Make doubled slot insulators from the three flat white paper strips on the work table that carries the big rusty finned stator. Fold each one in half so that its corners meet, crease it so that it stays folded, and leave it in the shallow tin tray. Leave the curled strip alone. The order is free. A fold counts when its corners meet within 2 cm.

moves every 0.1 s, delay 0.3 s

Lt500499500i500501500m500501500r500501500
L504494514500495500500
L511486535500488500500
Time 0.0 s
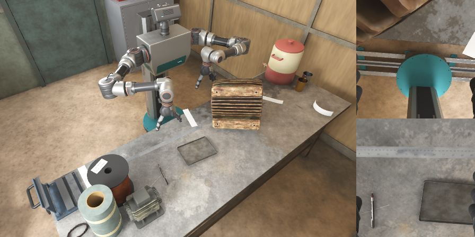C544 R486752495500600500580500560126t500425645i523574647m500574647r477574647e404705518 L549753596500600500420500440126t500576645i523426647m500426647r477426647e616706644

L518482548500483500500
L523483550500480500500
L530487546501479500500
L537490542501478500500
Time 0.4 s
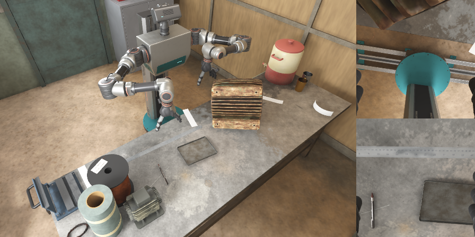C544 R486752495500600500580500560126t500425645i523574647m500574647r477574647e404705518 L553748609500600499430500429126t500575645i523427647m500427647r477427647e621704655

L542493540501477500500
L545495539501477500500e500500578
L546497534501477500500
L547499527501478500500
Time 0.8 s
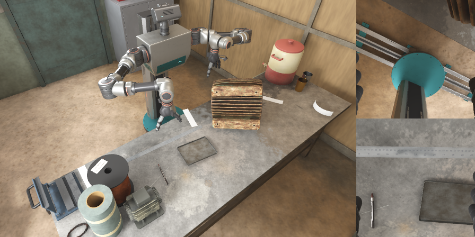C544 R486752495500600500580500560126t500425645i523574647m500574647r477574647e404705518 L569743627500600499457499410126t500575645i523427647m500427647r477427647e626703685

L549502518501478499500
L550506509501479499500
L552509499500479499500
L554512490500480499500
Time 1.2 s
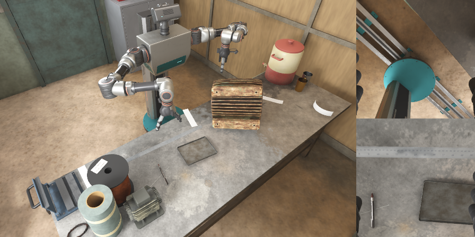C544 R486751495500600500580500560126t500425645i523574647m500574647r477574647e404704518 L589743640499600500490500401126t500575645i523427647m500427647r477427647e623705713

L555514485501481499500
L555515483500481499500
L555515482500480499500
L555515483500480499500
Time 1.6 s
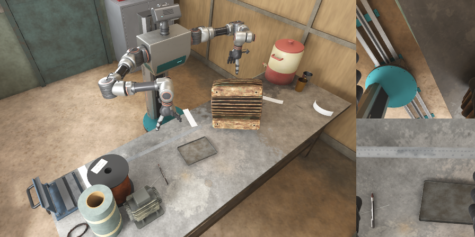C544 R486751495500600500580500560126t500425645i523574647m500574647r477574647e404704518 L612747637499600500520501402126t500575645i523427647m500427647r477427647e621707717

Re501500500 L555515482500481499500e506500480
L555515482500481498500
L555514482500480498500
L555515482500480499500
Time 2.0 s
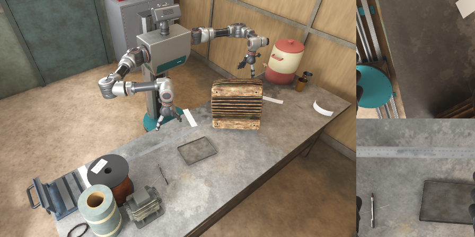C544 R486751495500600500580500560126t500425645i523574647m500574647r477574647e404704518 L636754630498600501548501412126t500575645i523427647m500427647r477427647e623708710

L555516482499481498500
L555515482500481498500
L553514482500481498500
L549514483500483499500
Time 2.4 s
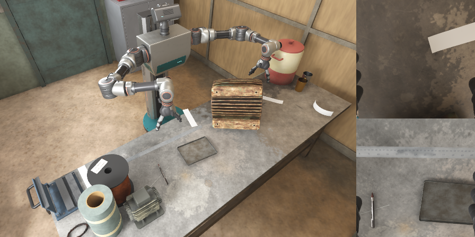C544 R486751495500600500580500560126t500425645i523574647m500574647r477574647e404704518 L660760622499600500571501430126t500575645i523427647m500427647r477427647e626710697

L541512486500486499500
L531509489500489498500
L519505492500493498500
hold
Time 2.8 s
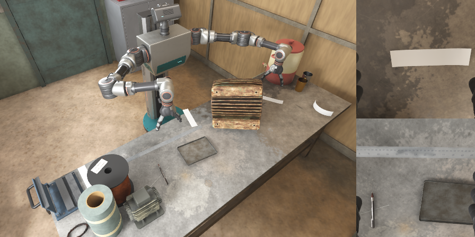C544 R486752495500600500580500560126t500425645i523574647m500574647r477574647e404704518 L681766616498600500587502450126t500575645i523427647m500427647r477427647e626711677

hold
hold
L495521493
L490541487
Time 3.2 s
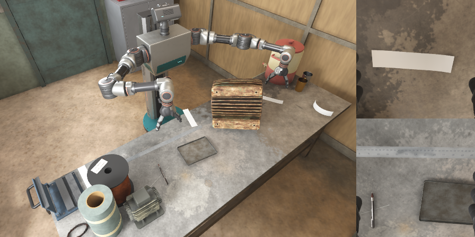C544 R486752495500600500580500560126t500425645i523574647m500574647r477574647e404704518 L686767614499600500590501456126t500575645i523427647m500427647r477427647e625711670

L490546488
L492540491
L495531495500500500500
L498522498
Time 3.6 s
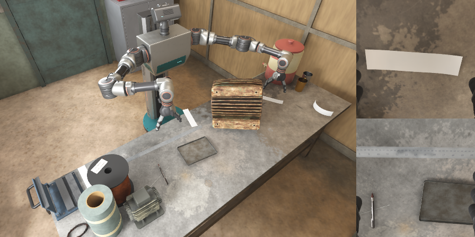C544 R486752495500600500580500560126t500425645i523574647m500574647r477574647e404705518 L683781610500600500590500456126t500575645i523427647m500427647r477427647e624717669

L500516500
L500511500
L500506500
hold
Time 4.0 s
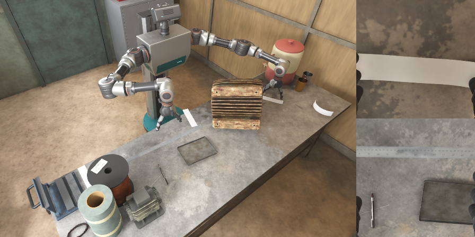C544 R486752495500600500580500560126t500425645i523574647m500574647r477574647e404704518 L682791609500600501590501456126t500575645i523427647m500427647r477427647e623723666

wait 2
L500501500
L500502500
L500503500
L500503500
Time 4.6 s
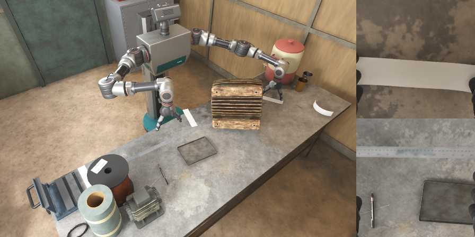C544 R486751495500600500580500560126t500425645i523574647m500574647r477574647e404704518 L682793609500600500590500456126t500575645i523427647m500427647r477427647e623723666

L500503500
L500502500
L500502500
L500503500
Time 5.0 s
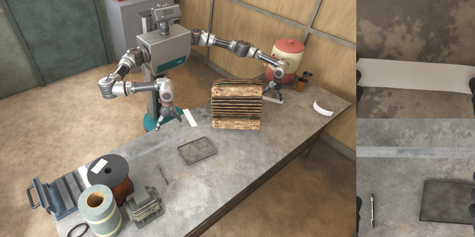C544 R486751495500600500580500560126t500425645i523574647m500574647r477574647e404704518 L682794609500600500590501456126t500575645i523427647m500427647r477427647e623724666

L500503500
L500503500
L500503500
L500503500
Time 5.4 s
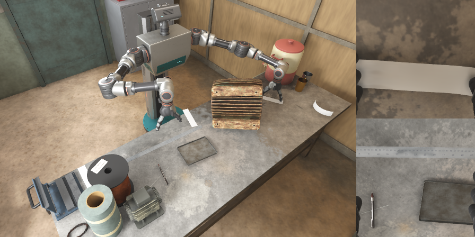C544 R486751495500600500580500560126t500425645i523574647m500574647r477574647e404704518 L681795609500600500590501456126t500575645i523427647m500427647r477427647e623725666

L500503500
L500503500
L500505500
L500506500
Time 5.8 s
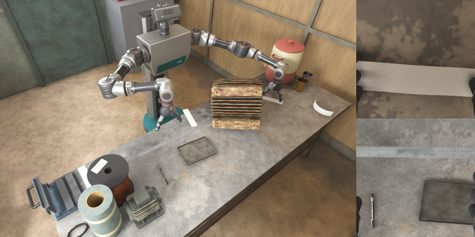C544 R486751495500600500580500560126t500425645i523574647m500574647r477574647e404704518 L682796609500600500590500456126t500575645i523427647m500427647r477427647e623725665

L500501500
hold
hold
hold
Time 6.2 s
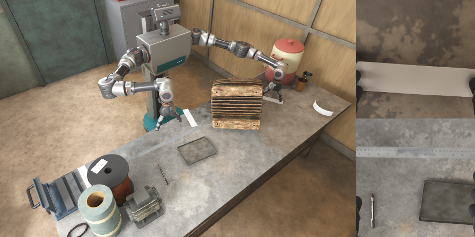C544 R486751495500600500580500560126t500425645i523574647m500574647r477574647e404704518 L681796609500600500590500456126t500575645i523427647m500427647r477427647e623725665

hold
hold
R495487513500497500500 L500503500500500501500t500496500i500503500m500504500r500504500
R489475526500493500500 L500505500t500491500i500509500m500509500r500509500
R486470531500492500500 Lt500487500i500512500m500513500r500513500
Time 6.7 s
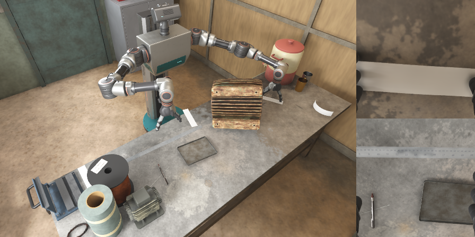C544 R486751495500600500580500560126t500425645i523574647m500574647r477574647e404704518 L682796609500600500590500456126t500575645i523427647m500427646r477427646e623725665

R487471530500492500500 L500503501t500487501i500512500m500513501r500513501
R489476524501493501500 L500504500t500488501i500513500m500513500r500513500
R492482518501495501500 Lt500490501i500513500m500513500r500513500
R496491510 Lt500490500i500513500m500513500r500513500
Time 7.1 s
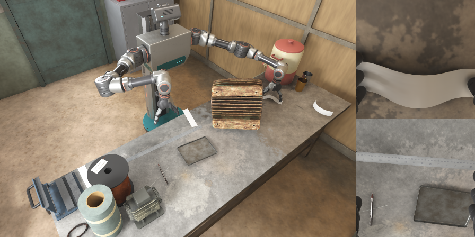C544 R481741505501600499574500567126t500425645i523574647m500574647r477574647e398701521 L681797609499600500590501456116t500569644i523435646m500435646r477436646e622725665

L501504501t500490501i500513501m500514501r500513501
R501500500 L501503501t500490501i500514501m500514501r500513501
L501502500t500490501i500513501m500513501r500513501
R502500500500499500500 L501501500t500489500i500512500m500512500r500512500
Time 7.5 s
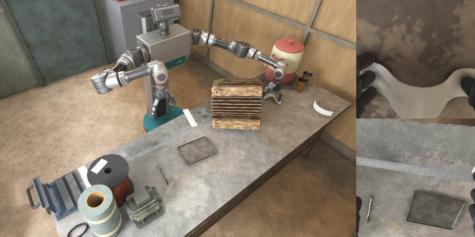C544 R478735512500600499570500571126t500425645i523574647m500574647r477574647e396699521 L681796609499600500590501456097t500562644i523448646m500447646r477448646e622725665

L501500500t500489500i500512500m500512500r500512500
L501499500t500489500i500512500m500512500r500512500
R500500500 L500497500t500489500i500512500m500512500r500512500
L500496500t500489500i500512500m500512500r500513500
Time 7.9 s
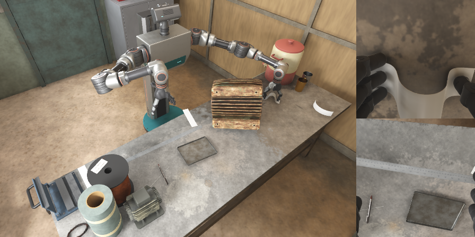C544 R479735512500600500570500572126t500425645i523574647m500574647r477574647e396699521 L681796609499600500590501456075t500553645i523461647m500461647r477461647e623725665

L500495500t500489500i500513500m500513500r500513500
L500495500t500488500i500513500m500513500r500513500
L500495500t500488500i500512500m500513500r500513500
L500496500t500488500i500506500m500506500r500506500
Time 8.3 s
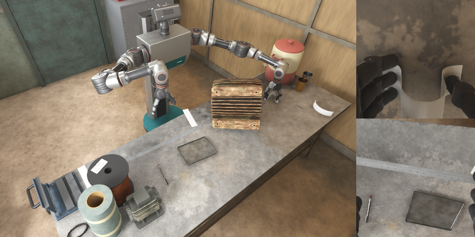C544 R479735512500600500570500572126t500425645i523574647m500574647r477574647e396699521 L681795609499600500590501456050t500541645i523475647m500474647r477475647e623724666

L500496500t500488499i500505499m500507499r500505499
L500495500t500487499
L500494500t500487500
L500493500t500488500i500501500
